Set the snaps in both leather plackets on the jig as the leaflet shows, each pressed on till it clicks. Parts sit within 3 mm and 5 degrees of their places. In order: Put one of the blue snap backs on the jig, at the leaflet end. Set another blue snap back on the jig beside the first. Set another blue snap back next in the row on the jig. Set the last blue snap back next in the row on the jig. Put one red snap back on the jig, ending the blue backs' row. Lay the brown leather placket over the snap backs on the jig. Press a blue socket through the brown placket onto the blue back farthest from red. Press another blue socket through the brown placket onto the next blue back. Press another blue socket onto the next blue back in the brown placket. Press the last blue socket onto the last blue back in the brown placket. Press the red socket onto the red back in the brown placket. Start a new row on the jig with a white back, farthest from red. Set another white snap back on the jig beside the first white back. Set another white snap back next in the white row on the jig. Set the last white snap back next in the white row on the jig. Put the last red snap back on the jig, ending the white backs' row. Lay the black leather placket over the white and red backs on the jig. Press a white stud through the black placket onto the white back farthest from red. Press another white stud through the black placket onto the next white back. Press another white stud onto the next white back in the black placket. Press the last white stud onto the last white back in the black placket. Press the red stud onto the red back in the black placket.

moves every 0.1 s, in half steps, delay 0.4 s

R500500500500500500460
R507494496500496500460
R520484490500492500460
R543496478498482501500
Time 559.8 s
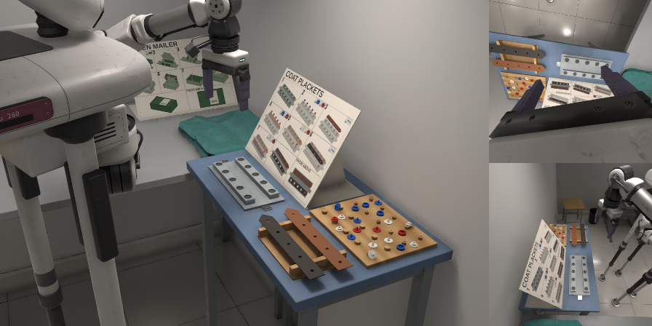C527 R490613546500600500428500569110e412589574

R566524465500470500500
R580550458500462500460e574494505
R584560456499460498460e592520518
R583564455499462498460e596528517
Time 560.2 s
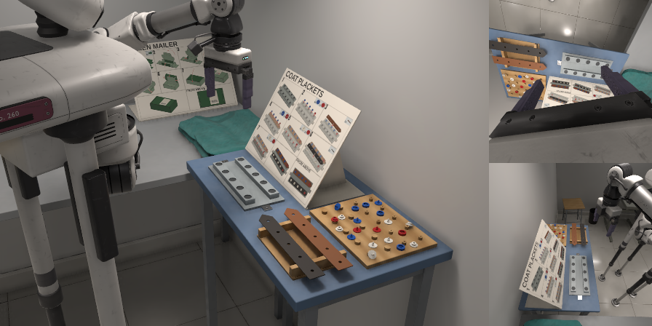C527 R494611544500600500424500565096e416586573

R583564455499462498460e599530510
R581564456500462500500e595528504
R582564457500462500500e592524496
R582564457500462500500e593530493
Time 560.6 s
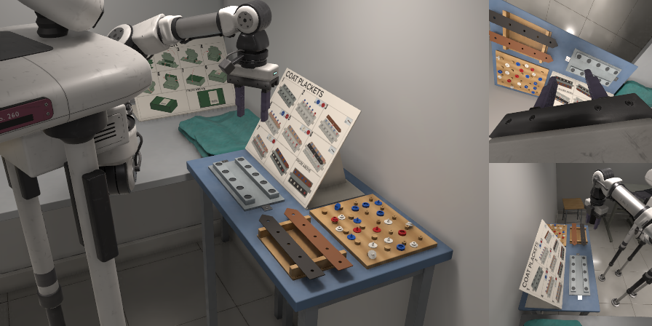C527 R510622536500600500410500543038e432587574

R581564456501462497500e592532489
R584564456501462497500e585522481
R582564457499462498500e583520473
R582562457499464498500e588542475
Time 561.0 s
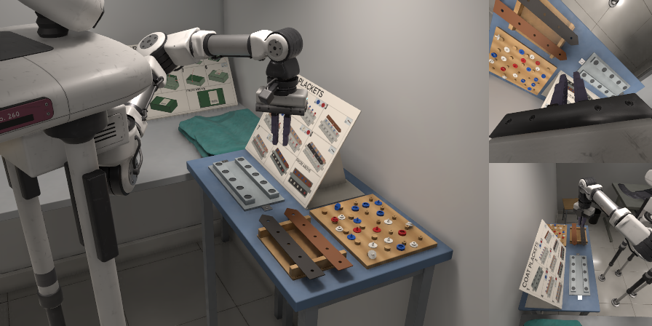C527 R527635527499600500402499518013e452592574

R582564457499464498500e587550473
R581566460500464500500
R580568461500464500500
R572576464501466497500
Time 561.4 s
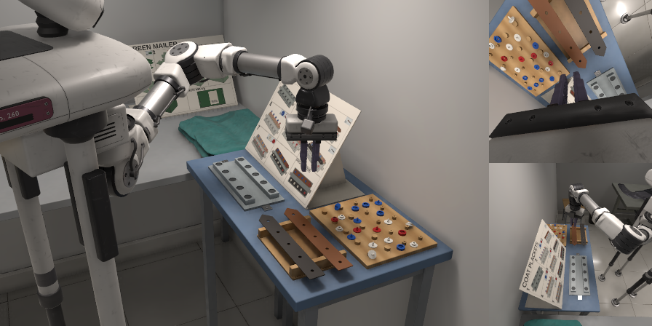C527 R543648518500600500400499492013e469598569

R563584469501472497500
R544580479499480498500
R521564492
R504542500
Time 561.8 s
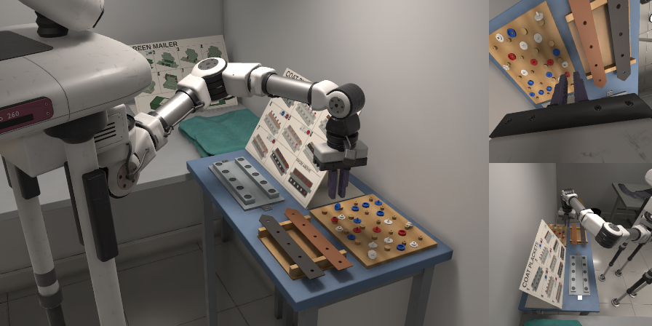C527 R558662510499600500405499468013e485605562

R498522501
R500508500
hold
hold
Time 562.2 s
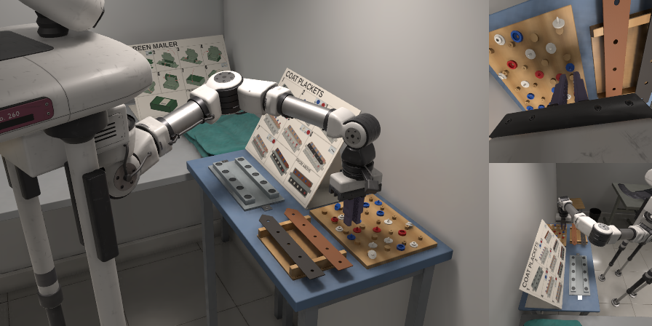C527 R564675507500600500408499460013e490611559

R500500500
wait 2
R502508499
R502514499
R502520499
R500518500
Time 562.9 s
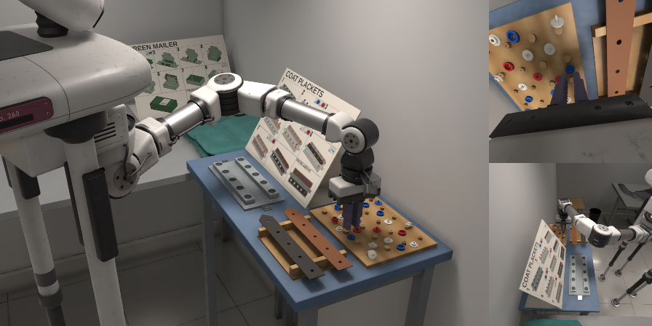C527 R564676507500600500408500460013e490612559

R499516498
R500512500
R500508500
R500504500
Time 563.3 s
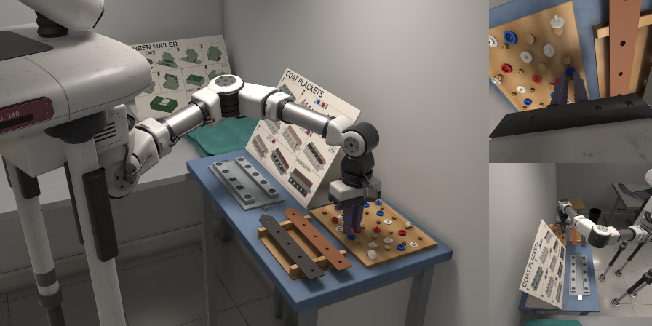C527 R564680507500600500408500460013e491614559

R500502500
hold
R500500500500500500487
hold
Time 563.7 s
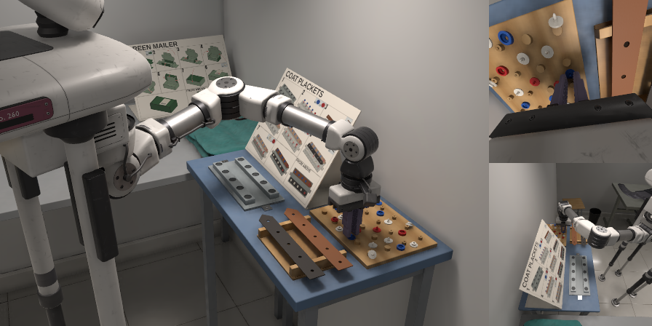C527 R564682507500600500408500460013e491614559

hold
hold
hold
hold
hold
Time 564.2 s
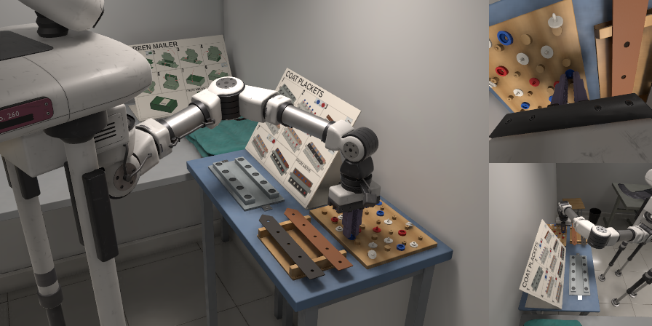C527 R564682507500600500408500460004e491615559

hold
R500488500
R500472500
R495448508
R486432519
R468438546500498500500
R449456573500496500500
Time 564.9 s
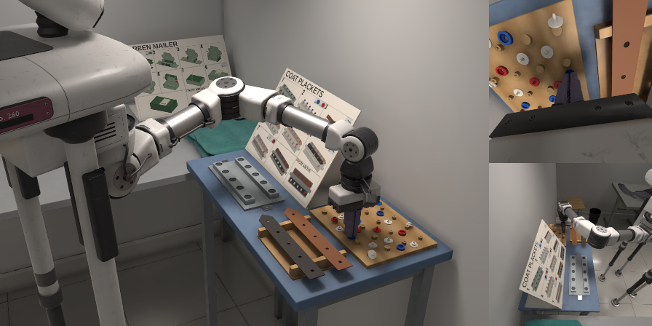C527 R564681507500600500408500460003e491614559

R438480592500494500500
R435492596501494502500
R435500596501494502500
R435500596
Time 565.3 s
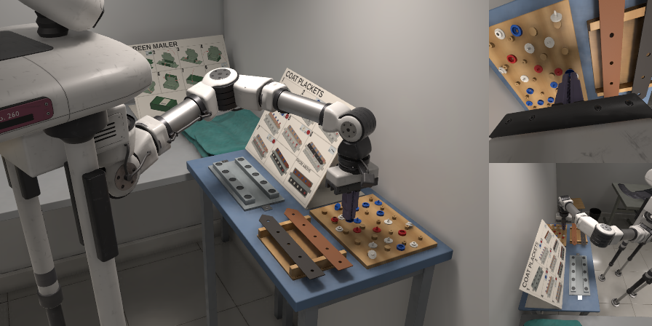C527 R561669510500600500408500460003e486608562

R434502597500496500500
R434500597500494500500
R435500596
R434500594499496503500
